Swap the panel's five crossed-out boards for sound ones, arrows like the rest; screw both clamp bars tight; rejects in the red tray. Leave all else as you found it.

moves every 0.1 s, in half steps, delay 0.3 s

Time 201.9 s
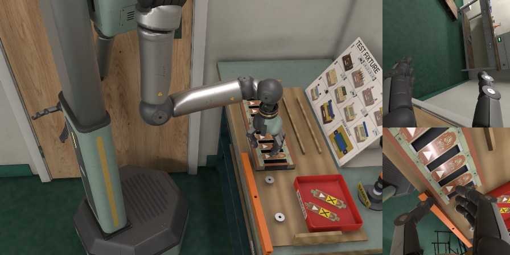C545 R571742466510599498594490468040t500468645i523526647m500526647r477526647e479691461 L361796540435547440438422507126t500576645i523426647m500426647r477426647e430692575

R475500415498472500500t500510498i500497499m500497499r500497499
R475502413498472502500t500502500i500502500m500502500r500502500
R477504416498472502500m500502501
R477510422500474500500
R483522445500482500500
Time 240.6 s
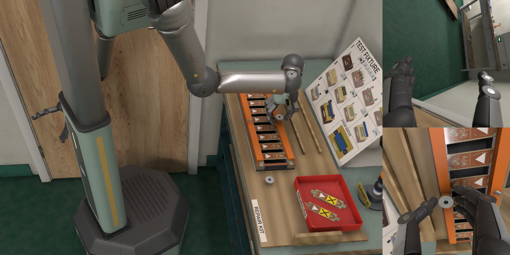C545 R592747513500600500403500474035t500473645i523525646m500526647r477525647e516687486 L361796540435547440438422507126t500576645i523426647m500426647r477426647e429692575

hold
hold
R500498502500502500500t500504500i500497500m500496500r500497500
R501498504500504500500t500505500i500493500m500493500r500493500
R504498503500508500500t500505500i500490500m500495500r500490500
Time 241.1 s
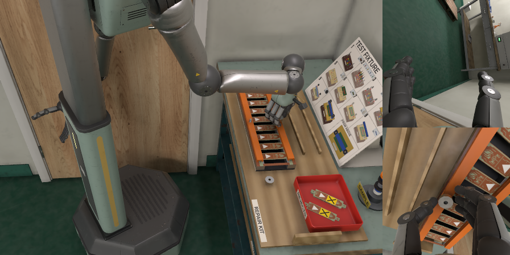C545 R592747513500600500422500438035t500473645i523525646m500526647r477525647e517686486 L361796540435547440438422507126t500576645i523426647m500426647r477426647e429692575

R502498502500510500500t500505500i500495500m500498500r500495500
R502498502500516498500t500505500i500495500m500499499r500495500
R500498500500530498500t500505500
R500498498500564500500t500504498i500498499m500494498r500497499
R498500498500598500500t500509496i500496498m500491498r500495498
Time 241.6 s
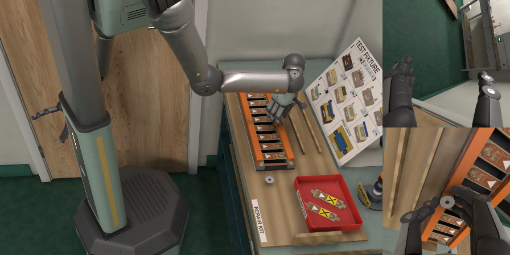C545 R593747513500600500416500445027t500479645i523517646m500524647r477517647e518686486 L361796540435547440438422507126t500576645i523426647m500426647r477426647e429692575

R497500495500614498500t500514494i500494497m500488497r500493497
R497498495500618498500t500514494i500494498m500488497
R496498497500618498500t500515493i500495498m500486496r500495498
R496498497498616498500t500516493i500496499m500485496r500496499
R495498497498614498500
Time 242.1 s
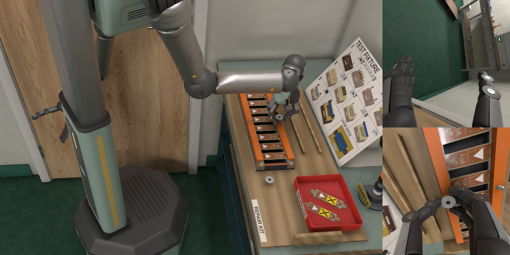C545 R593747512500600500405499530023t500483644i523511644m500524647r477510644e513688485 L361796540435547440438422507126t500576645i523426647m500426647r477426647e429692575

R494498499498614498500t500516493i500497499m500483495r500497499
R494498499500618498500t500516493m500482495
R494498501500616498500i500498500
R496498501498618498500r500499500
R496498501498616498500
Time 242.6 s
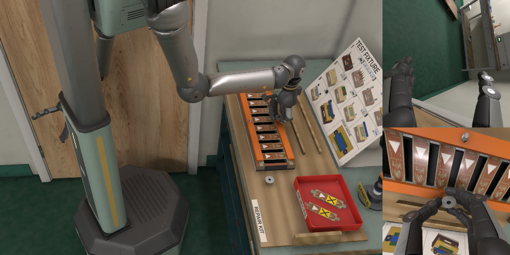C545 R592747512500600500484500599022t500484644i523506643m500524647r477506643e507690482 L361796540435547440438422507126t500576645i523426647m500426647r477426647e429692575

R497498504498616498500t500514494i500500501r500500501
R497498504498618500500t500513495i500501501m500483496r500501501
R497498504500618500500t500512496i500502501r500502501
R500498502500616498500t500511496m500484496
R500498502498616500500t500510496i500502500m500487496r500502500
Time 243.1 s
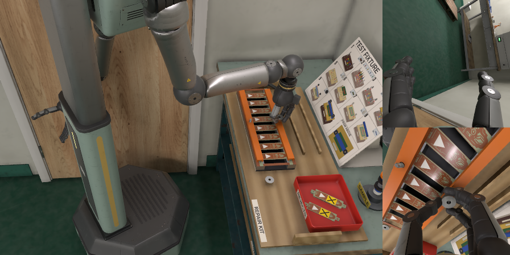C545 R591747512500600500582500557022t500484644i523506644m500524647r477505643e506690480 L361796540435547440438422507126t500576645i523426647m500426647r477426647e429692575

R500500502498616500500t500508497i500503501m500488497r500503501
R500500502500616500500t500507497i500503501r500503501e526494503
R500498500500616500500
R502500500500616500500
R502500500498616500500t500508497m500487496
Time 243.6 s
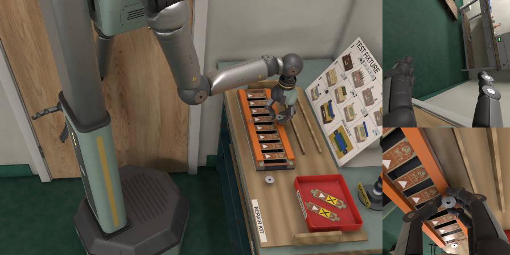C545 R591747514500600500587500451023t500483644i523509644m500524647r477508644e511689480 L361796540435547440438422507126t500576645i523426647m500426647r477426647e430692574

R500498500498618500500t500510497i500499500r500499500
R500500498500618498500t500511496m500487496
R500500498500618498500i500498499m500486496e510494510
R500498498500614500500r500499500e502498502
R501498496500616500500t500510497e502498502
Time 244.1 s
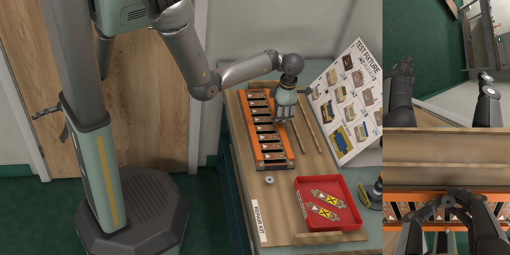C545 R592747514500600500494500400023t500483645i523509645m500523647r477509645e518687483 L361796540435547440438422507126t500576645i523426647m500426647r477426647e430692574

R501500496500616500500t500509497i500501501m500487497e504498503
R499500496500618498500e502498502
R499498496500618498500t500508497m500488497r500501500e502498502
R499500496500618500500t500507497i500501500e505496503
R499500496500608500500t500506498m500489497r500502501e507496504
